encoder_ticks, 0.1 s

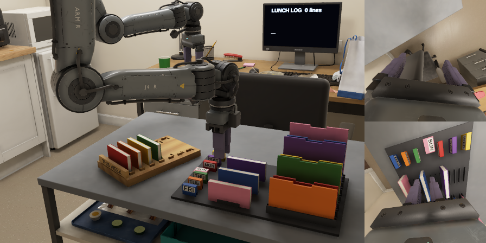R joints -12 0 0 102 -18 -89 72, 354 -222 950, 0 0 -100, 81 59 0, 25. L joints 23 4 11 75 0 -99 -11, 555 350 1048, 0 0 -100, 0 100 0, 94. Torso joints 689. Base. Camera -129 -1056 1410, 38 85 -36, 91 -42 -4
1906,2052,2044,3206,1846,1032,2871,25,2309,2099,2168,2904,2046,926,1920,94,689,0,0,2048

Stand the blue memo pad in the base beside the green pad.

1950,2045,2130,3150,1723,1045,2877,25,2309,2099,2168,2903,2046,927,1920,94,690,0,0,2048
